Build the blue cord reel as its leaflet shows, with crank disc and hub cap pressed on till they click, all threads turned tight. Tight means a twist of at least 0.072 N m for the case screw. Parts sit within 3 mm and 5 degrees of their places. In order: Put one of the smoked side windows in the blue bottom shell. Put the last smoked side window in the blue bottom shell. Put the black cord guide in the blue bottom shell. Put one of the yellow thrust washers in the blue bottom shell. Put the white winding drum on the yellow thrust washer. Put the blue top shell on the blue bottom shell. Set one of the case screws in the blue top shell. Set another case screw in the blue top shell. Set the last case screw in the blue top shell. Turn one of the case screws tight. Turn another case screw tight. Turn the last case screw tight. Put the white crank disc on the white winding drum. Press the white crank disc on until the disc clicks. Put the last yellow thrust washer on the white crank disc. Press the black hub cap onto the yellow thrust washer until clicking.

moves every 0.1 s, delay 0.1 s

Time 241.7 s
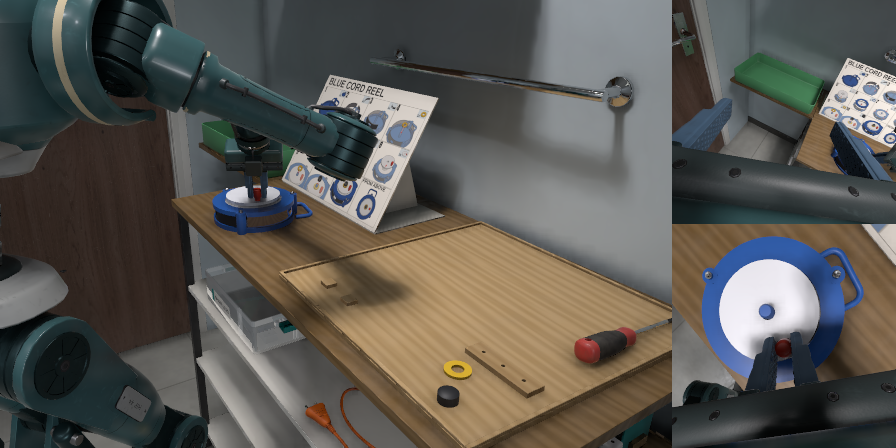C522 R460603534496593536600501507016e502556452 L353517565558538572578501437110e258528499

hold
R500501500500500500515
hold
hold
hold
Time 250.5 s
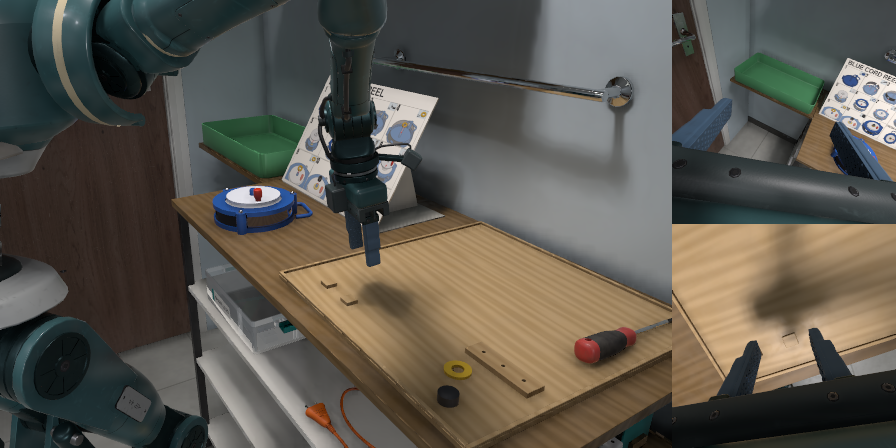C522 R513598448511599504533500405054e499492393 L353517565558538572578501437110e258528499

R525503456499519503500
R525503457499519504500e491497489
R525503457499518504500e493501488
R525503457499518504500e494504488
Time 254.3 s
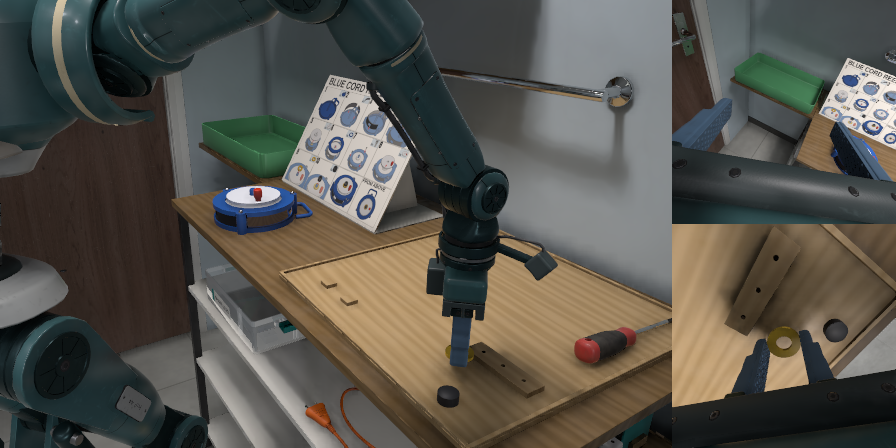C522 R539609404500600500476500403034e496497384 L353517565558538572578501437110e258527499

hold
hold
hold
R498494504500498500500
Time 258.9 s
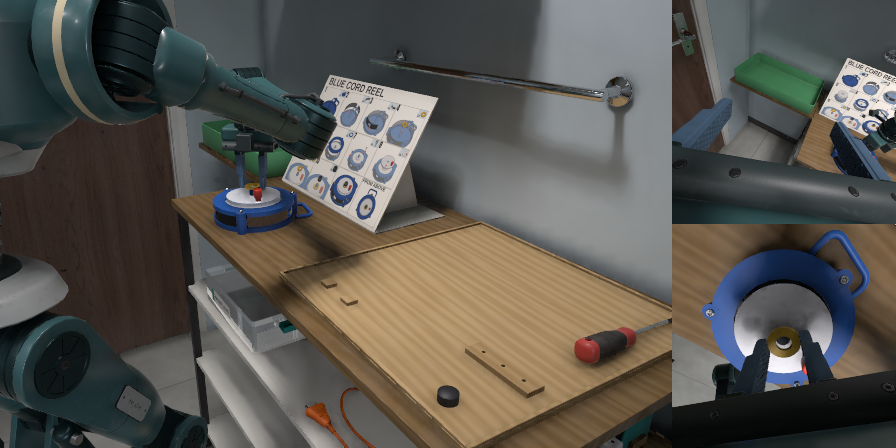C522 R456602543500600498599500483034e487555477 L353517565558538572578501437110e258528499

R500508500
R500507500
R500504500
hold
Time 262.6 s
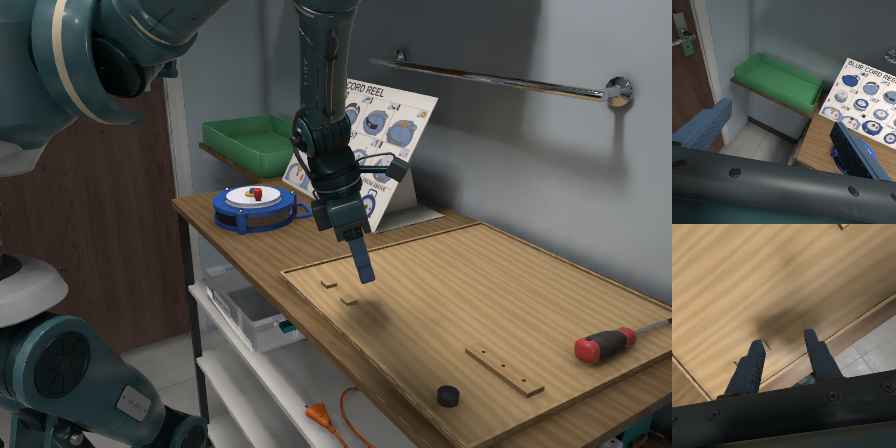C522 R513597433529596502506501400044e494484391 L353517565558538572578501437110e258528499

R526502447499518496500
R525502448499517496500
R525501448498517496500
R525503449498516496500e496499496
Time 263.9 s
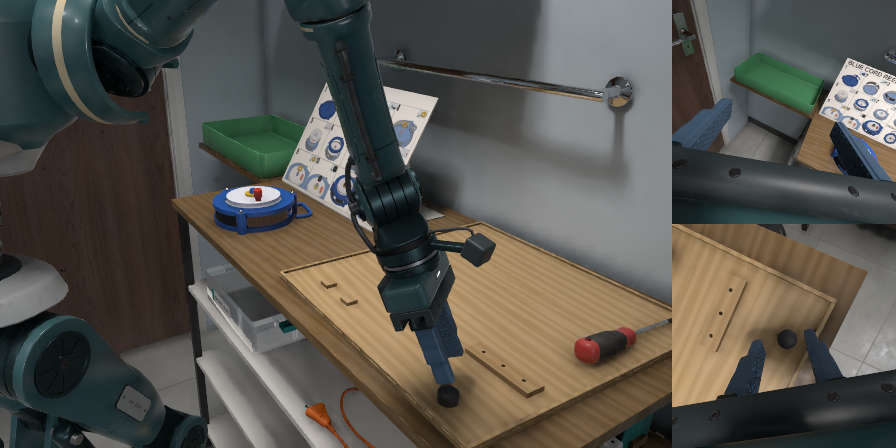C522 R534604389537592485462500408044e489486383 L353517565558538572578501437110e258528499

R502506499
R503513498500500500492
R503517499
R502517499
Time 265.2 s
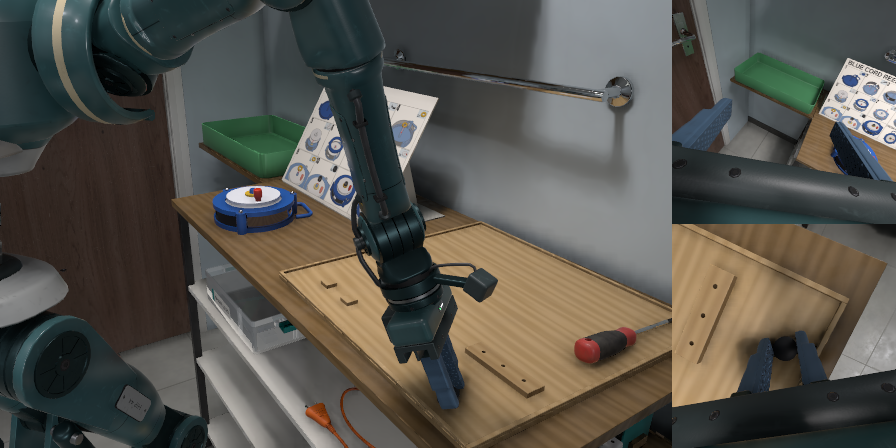C522 R536614388536592485462500408025e493495381 L353517565558538572578501437110e258528499

hold
hold
R500497500
R500492500
R499487500
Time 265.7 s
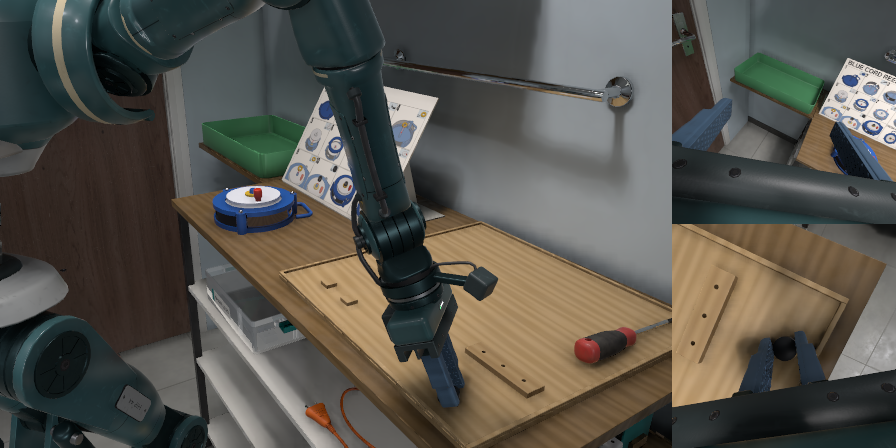C522 R536613388537592485462500408025e492495381 L353517565558538572578501437110e258528499

R499482500e495483505
R500481499e495481506
R500484499e495484505
R500489499e496489503
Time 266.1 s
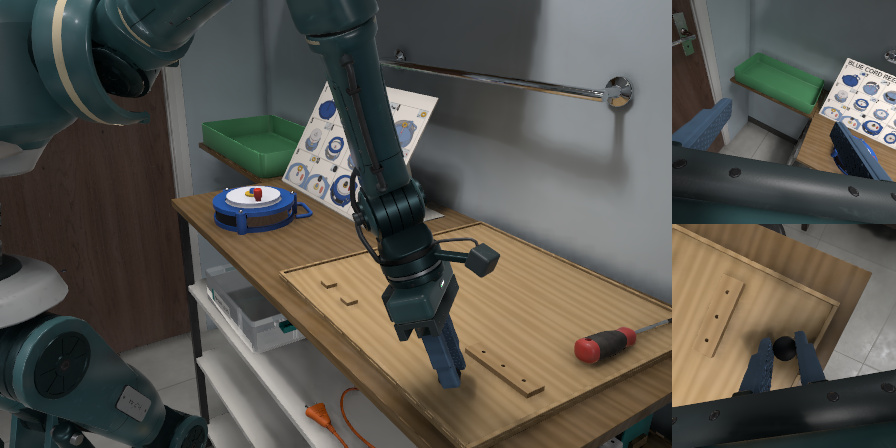C522 R536606388537592485462500408025e490489383 L353517565558538572578501437110e258528499

R500495500e498495502
Re500499501
hold
R500500500
hold
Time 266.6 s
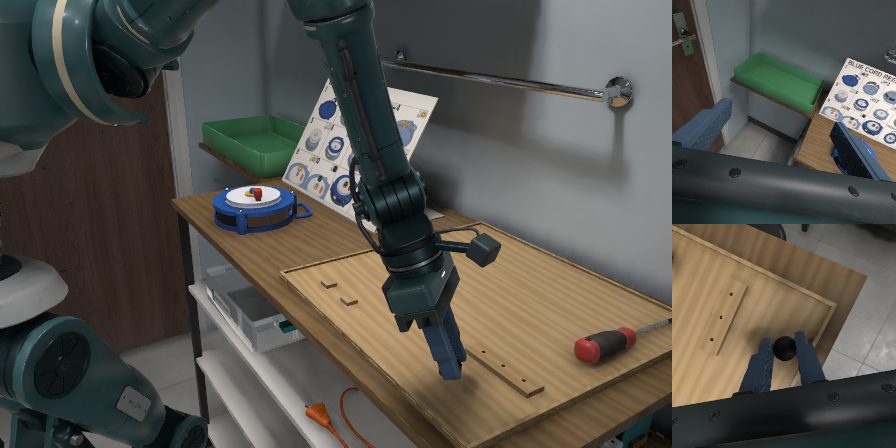C522 R536604388537592485462500408025e489486384 L353517565558538572578501437110e258528499

hold
R498494504500497500500
R496487509500494500500
R492481518501490500500
R488479526501487500500
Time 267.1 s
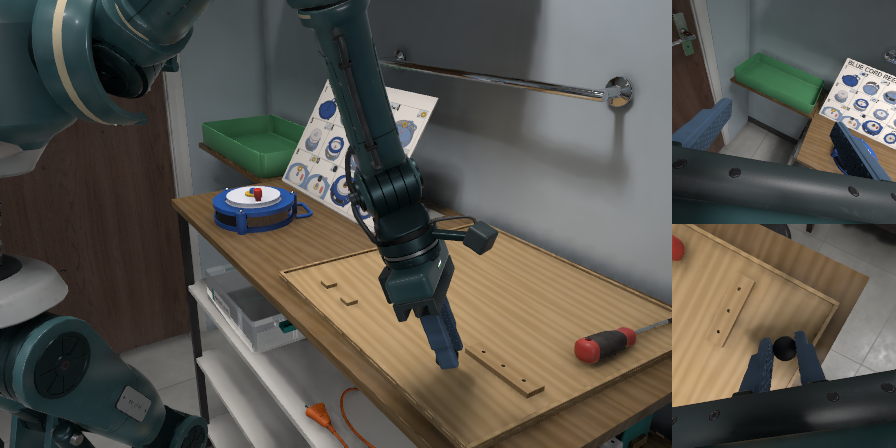C522 R534600391537592487468500405025e488483384 L353517565558538572578501437110e259528499

R485480534500485500500
R484484539500485500500e494486506
R484490542501486500500e499492506
R485494544501487500500
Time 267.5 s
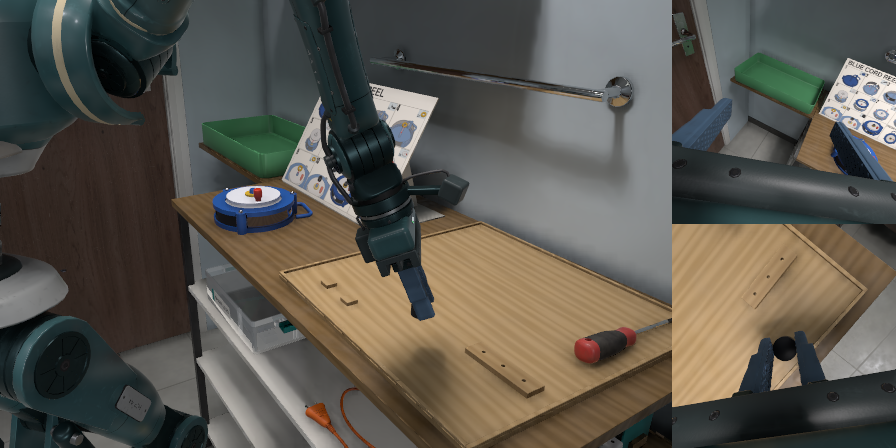C522 R528593406539592495489500401025e484476386 L353517565558538572578501437110e258528499

R486497546501487500500
R487499547500486500500
R488500548500486500500e515508510
R487500549501486500500e517509512
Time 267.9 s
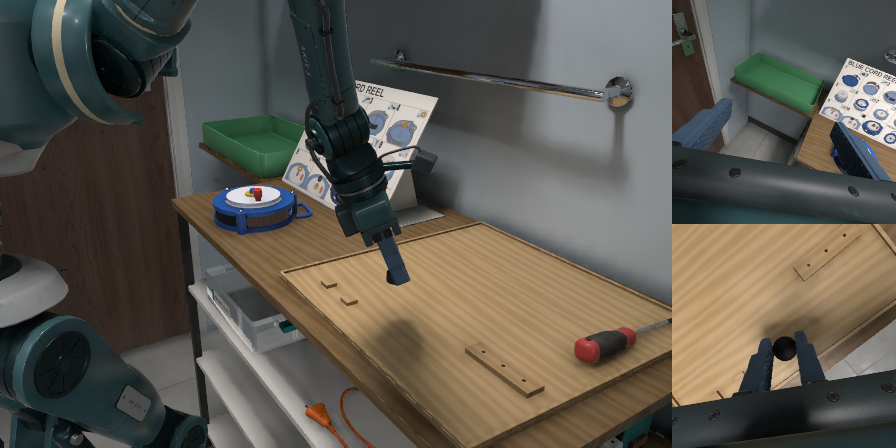C522 R521592428539592504511500401025e488478389 L353517565558538572578501437110e258528499

R484499550501485500500
R482499551501485500500
R480500552501486500500
R479500553501486500500
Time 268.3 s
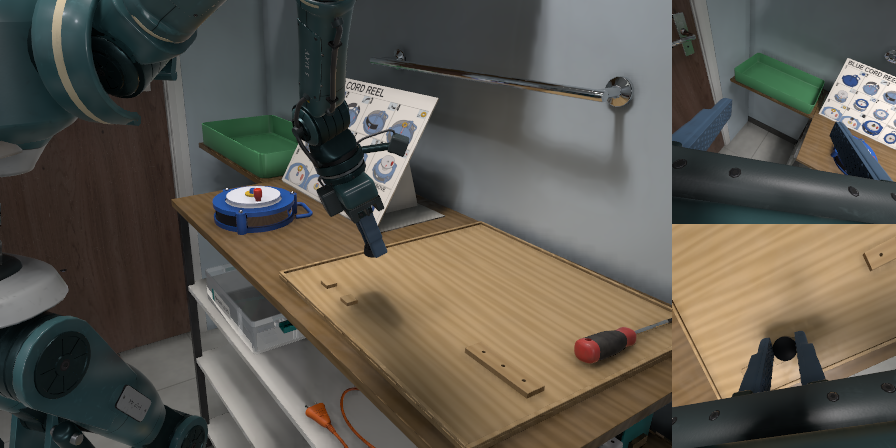C522 R514592449537592513532500405025e496485394 L353517565558538572578501437110e258528499

R477499554500486500500e525530518
R477499552500486500500
R474499551501486500500
R473499551501485500500
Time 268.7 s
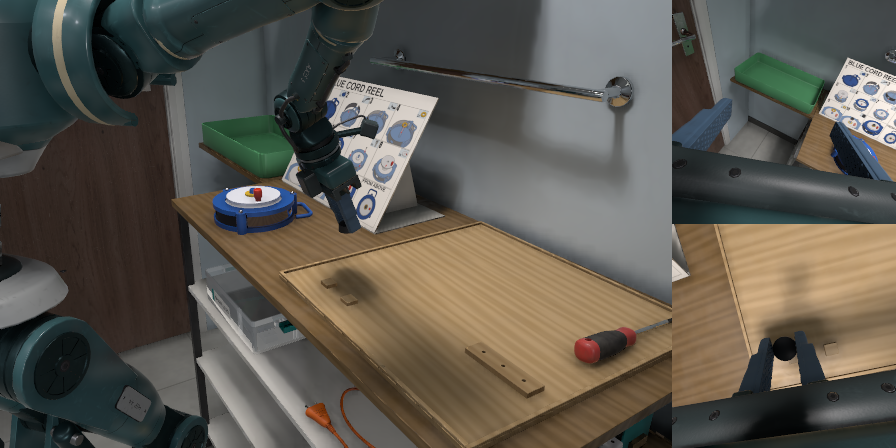C522 R503592471533592520551500414025e507501402 L353517565558538572578501437110e259528499

R471500549501485500500
R470500547501486500500
R470499546500486500500
R470499545500486500500
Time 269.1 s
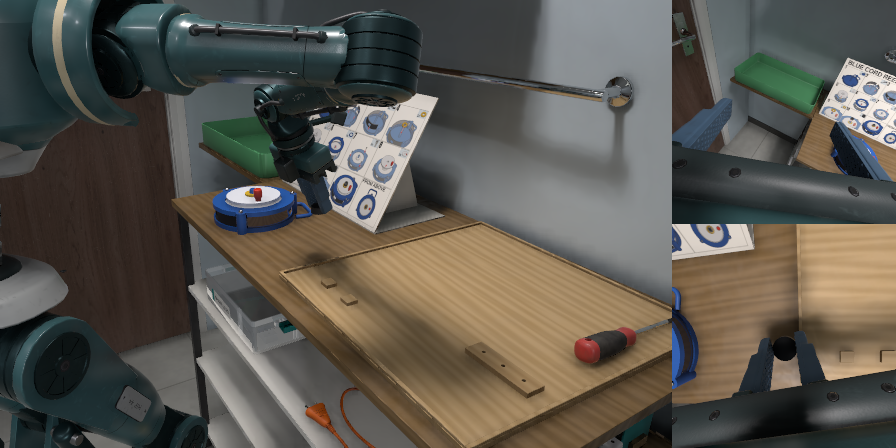C522 R492592489528592526567501425025e512521409 L353517565558538572578501437110e259528499

R470499545501485500500
R471499544501485499500
R471499543500485499500
R471499542500486500500
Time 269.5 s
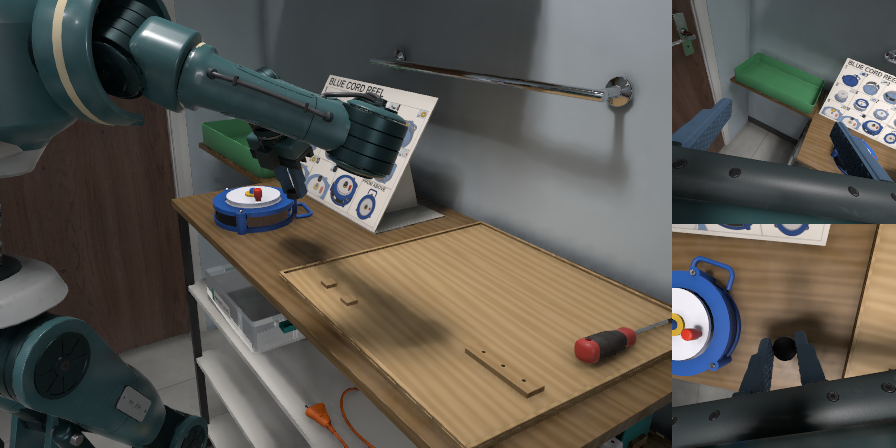C522 R480592507522592531581500442025e510547426 L353517565558538572578501437110e259528499

R472500541500486500500
R473500540500486500500
R474499539501485500500
R474499539501485500500
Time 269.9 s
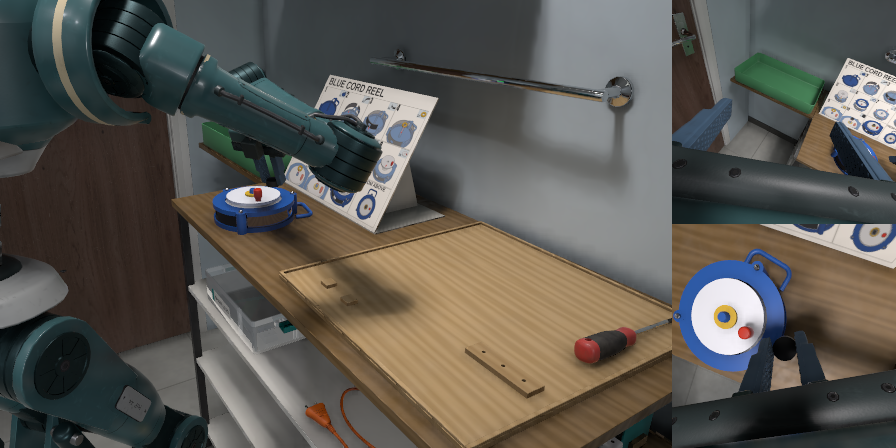C522 R467592527514593535593500463025e501558449 L353517565558538572578501437110e259528499

R476500538500486500500
R478502537500488500500
R483506530501490500500
R487509521501492500500
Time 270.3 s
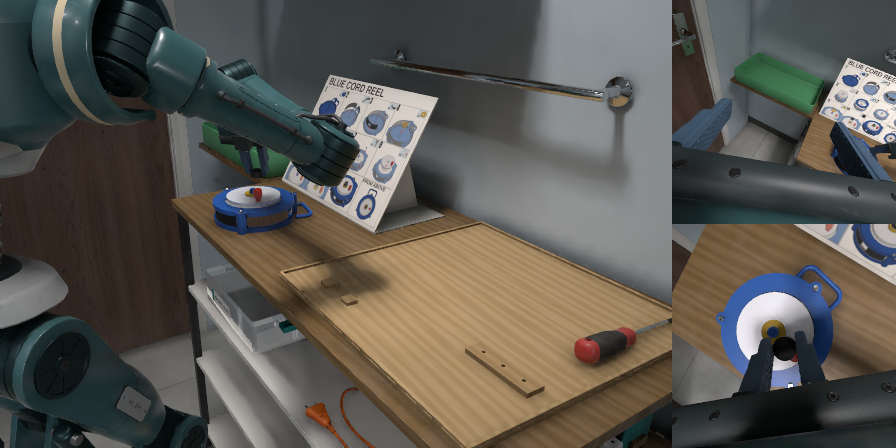C522 R459593540507593536598501478025e496560460 L353517565558538572578501437110e259528499

R493512512
R498515504500499500500
R500511500
hold
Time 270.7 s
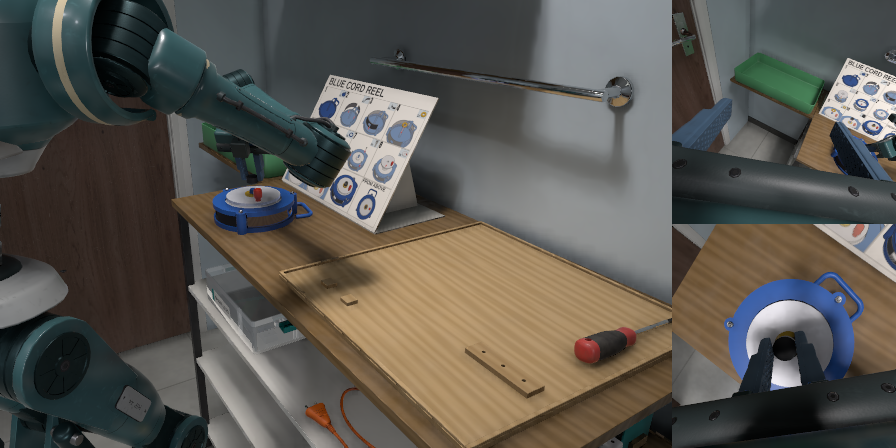C522 R456598545505593537599501484025e493562464 L353517565558538572578501437110e259528499

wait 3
R500505499
R500511499
R501512499
R501510500
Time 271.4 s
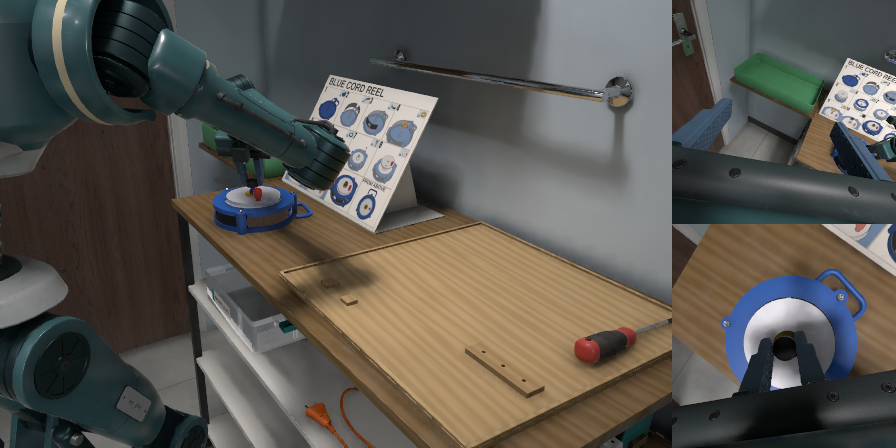C522 R456601544505593537599501483025e492563463 L353517565558538572578501437110e259528499

R500508500
R500508500
R500510500
R500513500
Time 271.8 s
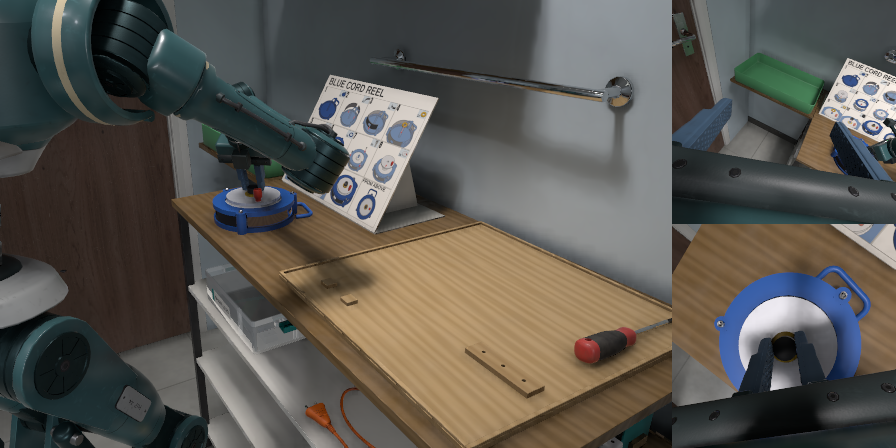C522 R456603544506593537599501483025e492564462 L353517565558538572578501437110e259528499

hold
hold
R500508500498500500500
R500504500
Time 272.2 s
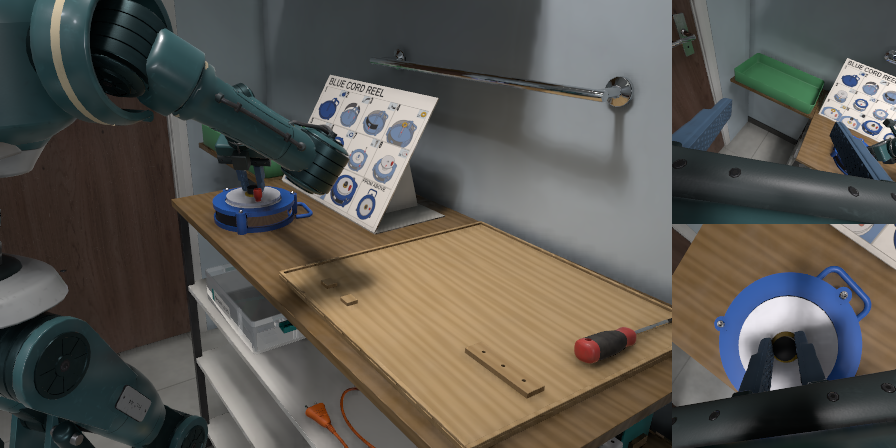C522 R456603544506592538599501483025e492564462 L353517564558538572578501437110e259528499

R500500500
R500496500
hold
R500496500
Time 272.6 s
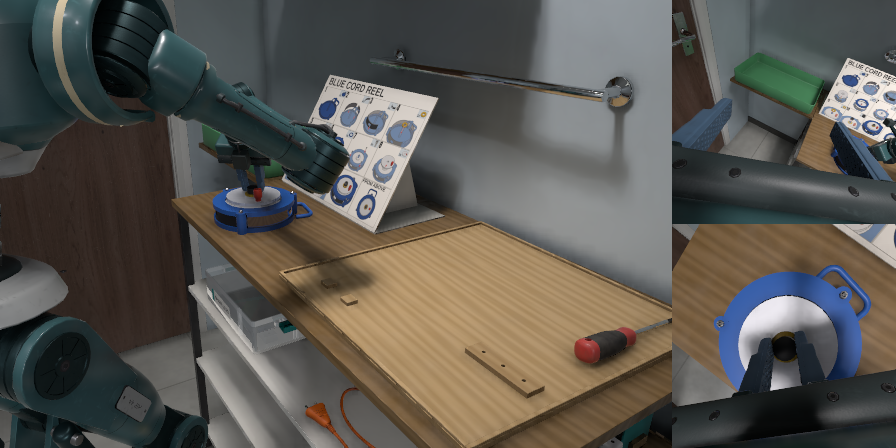C522 R456603544506593536599500483025e492564463 L353517565558538572578501437110e259528499

hold
R500497500
hold
hold
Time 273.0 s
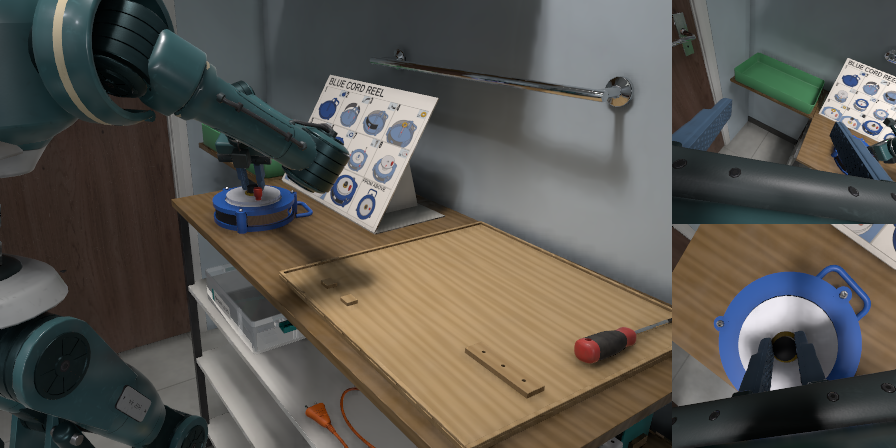C522 R456603544506593536599501483025e492563463 L353517565558538572578501437110e259528499

hold
R500500500
R500502500500500500514
hold
hold
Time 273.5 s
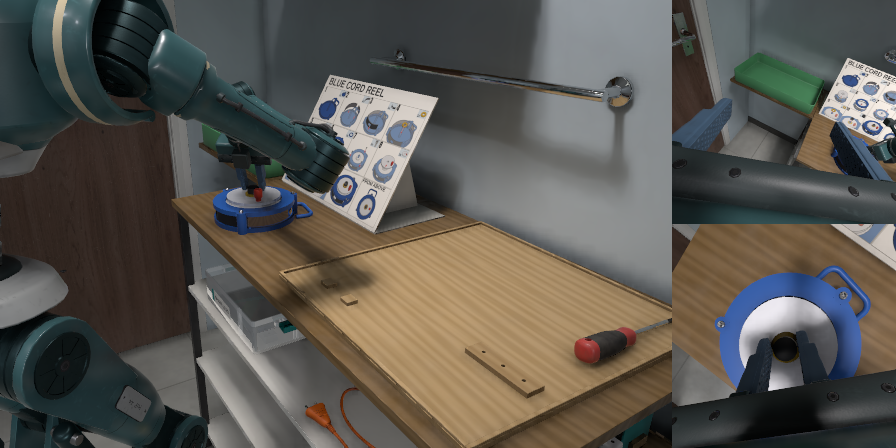C522 R456603545506593537599501483033e492564463 L353517565558538572578501437110e259528499

hold
hold
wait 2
R500493500
R500483499500500500540
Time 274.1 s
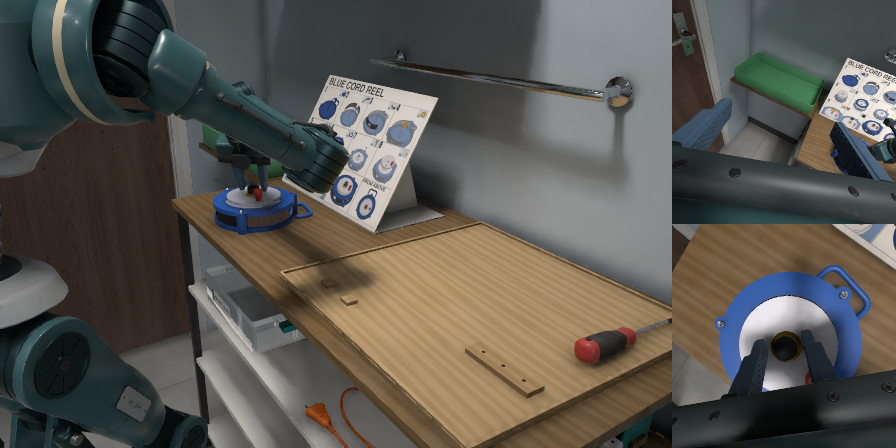C522 R456603544506593536599501483039e492564463 L353517565558538572578501437110e259528499

R500470497500500500540
R499462493500500500540
R497458484500500500540
R496458474500500500540
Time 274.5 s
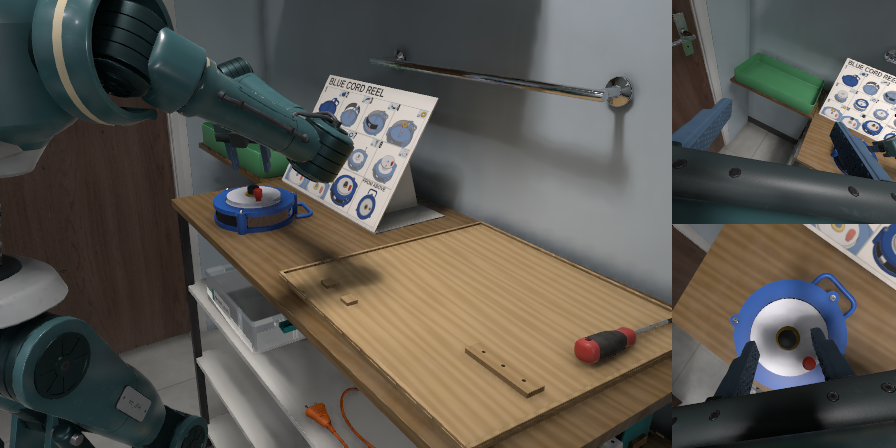C522 R456590542506593537599501483063e494560464 L353517565558538572578501437110e259528499

R495461470500500500540
R495466470500500500534
R496474477e510484497
R497483484e510481498
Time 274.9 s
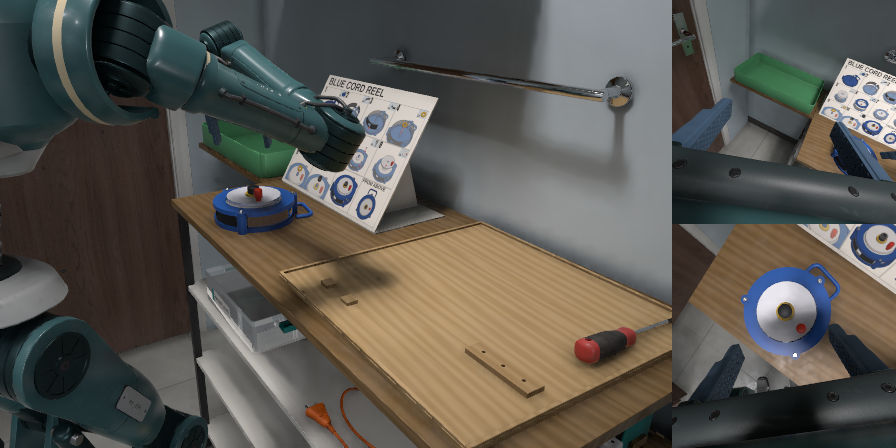C522 R454574530506593538599500484099e498555463 L353517565558538572578501437110e259528499

R498492492e506486500
R499498497e502496500
hold
hold
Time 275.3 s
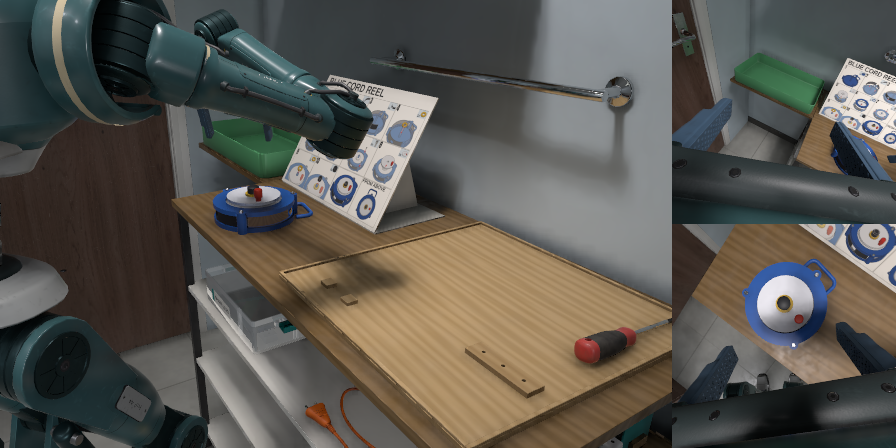C522 R453571527506593537599500483110e501550462 L353517565558538572578501437110e258528499

hold
hold
hold
hold
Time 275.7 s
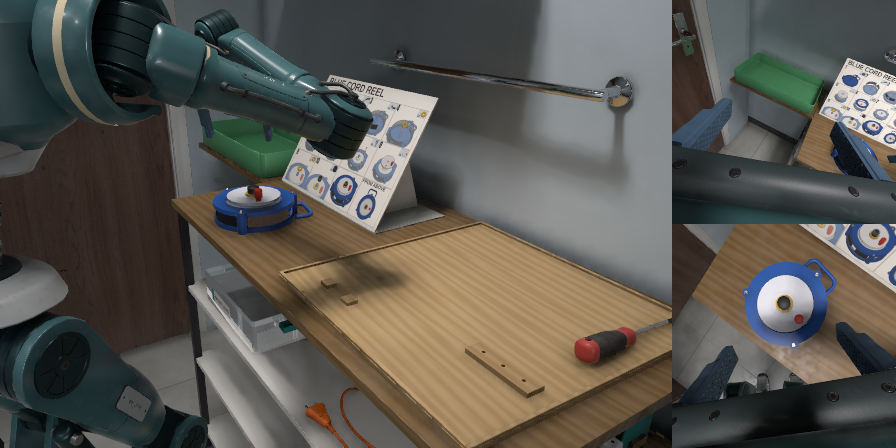C522 R453571527506593537599500484110e501550462 L353517565558538572578501437110e258528499

hold
hold
hold
hold
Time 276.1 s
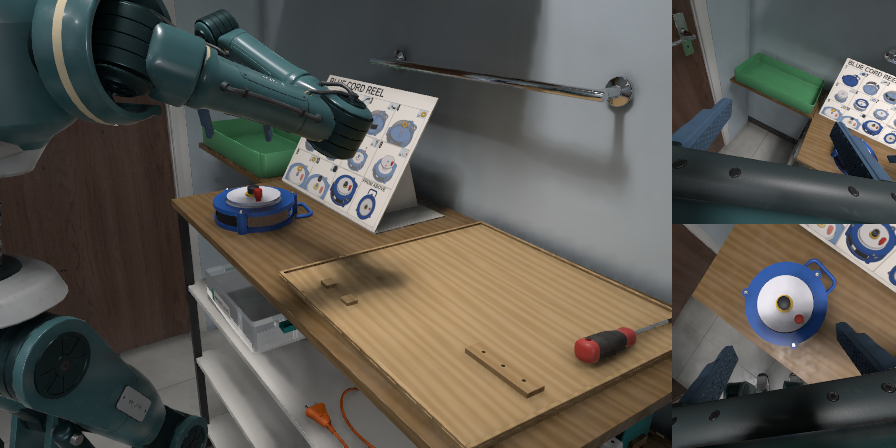C522 R453571527506593537599500483110e501550462 L353517565558538572578501437110e258528499

done
